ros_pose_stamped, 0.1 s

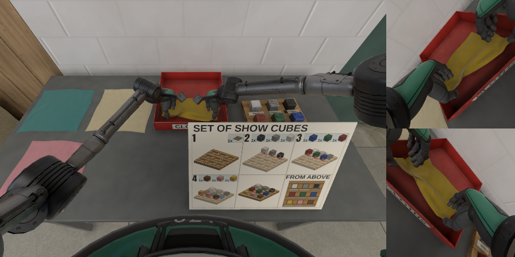R 567 -79 46, -6 -2 -100, 96 26 -6, 34, tips 15 23 125, 21 71 126, 4 72 125, -13 72 122, -28 74 110. L 571 97 49, -6 0 -100, -97 25 6, 35, tips 15 -22 124, 21 -72 125, 4 -72 125, -13 -73 122, -28 -75 109. Base. Head 0 54. Camera 80 0 620, 58 0 -82, 0 -100 0
right_pose: {position: {x: 0.5674, y: -0.0795, z: 0.0461}, orientation: {x: -0.608, y: -0.793, z: 0.028, w: 0.016}}
right_gripper: {position: 0.0339}
right_thumb: {thumb_x: 0.0152, thumb_y: 0.0226, thumb_z: 0.1246}
right_index: {index_x: 0.0212, index_y: 0.0714, index_z: 0.1258}
right_middle: {middle_x: 0.0035, middle_y: 0.0717, middle_z: 0.1251}
right_ring: {ring_x: -0.0128, ring_y: 0.0722, ring_z: 0.1218}
right_little: {little_x: -0.0277, little_y: 0.0743, little_z: 0.1098}
left_pose: {position: {x: 0.5714, y: 0.0967, z: 0.0491}, orientation: {x: 0.611, y: -0.791, z: -0.021, w: 0.023}}
left_gripper: {position: 0.0353}
left_thumb: {thumb_x: 0.0152, thumb_y: -0.0219, thumb_z: 0.1241}
left_index: {index_x: 0.0207, index_y: -0.0722, index_z: 0.1251}
left_middle: {middle_x: 0.0042, middle_y: -0.0723, middle_z: 0.1252}
left_ring: {ring_x: -0.0126, ring_y: -0.0728, ring_z: 0.1219}
left_little: {little_x: -0.0277, little_y: -0.0748, little_z: 0.1093}
base: {forward: 0.0000, left: 0.0000, turn_left: 0.000}
head: {pan: -0.001, tilt: 0.942}

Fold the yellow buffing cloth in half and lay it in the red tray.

right_pose: {position: {x: 0.5667, y: -0.0790, z: 0.0761}, orientation: {x: -0.609, y: -0.793, z: 0.017, w: 0.005}}
right_gripper: {position: 0.0410}
right_thumb: {thumb_x: 0.0153, thumb_y: 0.0187, thumb_z: 0.1245}
right_index: {index_x: 0.0212, index_y: 0.0749, index_z: 0.1258}
right_middle: {middle_x: 0.0035, middle_y: 0.0746, middle_z: 0.1250}
right_ring: {ring_x: -0.0127, ring_y: 0.0757, ring_z: 0.1217}
right_little: {little_x: -0.0276, little_y: 0.0775, little_z: 0.1096}
left_pose: {position: {x: 0.5708, y: 0.0977, z: 0.0803}, orientation: {x: 0.615, y: -0.788, z: -0.009, w: 0.013}}
left_gripper: {position: 0.0414}
left_thumb: {thumb_x: 0.0152, thumb_y: -0.0188, thumb_z: 0.1240}
left_index: {index_x: 0.0207, index_y: -0.0749, index_z: 0.1250}
left_middle: {middle_x: 0.0042, middle_y: -0.0754, middle_z: 0.1252}
left_ring: {ring_x: -0.0125, ring_y: -0.0755, ring_z: 0.1218}
left_little: {little_x: -0.0276, little_y: -0.0777, little_z: 0.1092}
base: {forward: 0.0000, left: -0.0002, turn_left: 0.000}
head: {pan: -0.004, tilt: 0.940}
